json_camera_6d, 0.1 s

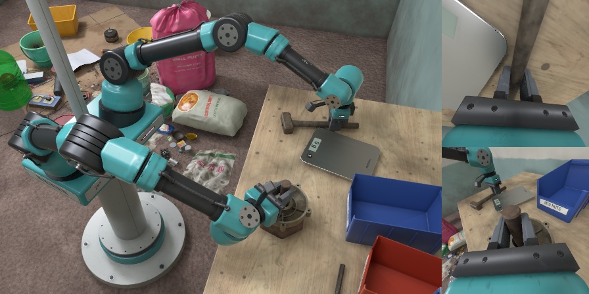R 167 118 1059, 77 -40 50, 63 57 -52, 24. L 391 -79 1384, 1 66 75, 6 -75 65, 21. Camera 1016, -3 -66 -75
{"right": {"position": [0.167, 0.118, 1.059], "rotation": [0.080, -0.721, -0.688, 0.635, 0.569, -0.523], "gripper": 0.024}, "left": {"position": [0.391, -0.079, 1.384], "rotation": [-0.998, -0.039, 0.045, 0.059, -0.754, 0.654], "gripper": 0.021}}

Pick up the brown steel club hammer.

{"right": {"position": [0.167, 0.118, 1.059], "rotation": [0.081, -0.721, -0.688, 0.635, 0.569, -0.522], "gripper": 0.000}, "left": {"position": [0.391, -0.079, 1.384], "rotation": [-0.998, -0.040, 0.044, 0.059, -0.748, 0.662], "gripper": 0.000}}
